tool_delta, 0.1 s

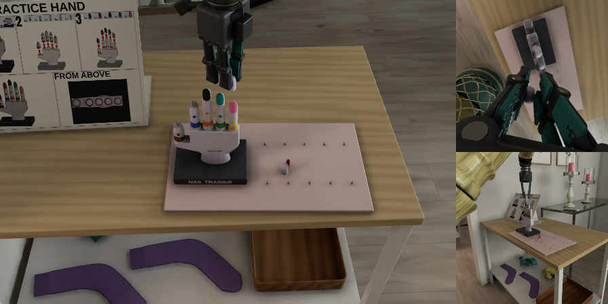R -11 578 712, -1 100 0, 58 0 81, 17. Camera 869, 0 74 67, 100 1 0

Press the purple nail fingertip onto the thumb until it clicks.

R551477500500500470483
